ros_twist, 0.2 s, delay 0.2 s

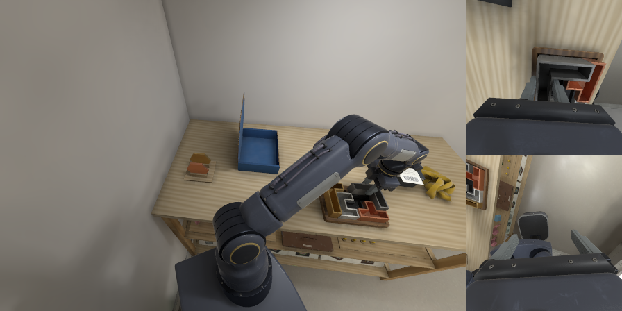R 398 -200 1263, 0 0 -100, 0 -100 0, 110. L 633 223 929, 1 0 -100, -46 -89 0, 32. Base. Head 69 50. Camera 1 72 1569, 23 60 -77, 93 -36 0

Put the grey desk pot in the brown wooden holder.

right_twist: {linear: {x: 0.000, y: 0.000, z: 0.000}, angular: {x: 0.00, y: 0.00, z: 0.00}}
right_gripper: {position: 0.110}
left_twist: {linear: {x: 0.001, y: -0.001, z: 0.007}, angular: {x: 0.00, y: 0.00, z: 0.00}}
left_gripper: {position: 0.021}
cmd_vel: {linear: {x: 0.000, y: 0.000}, angular: {z: 0.00}}
head: {pan: 0.00, tilt: 0.00}
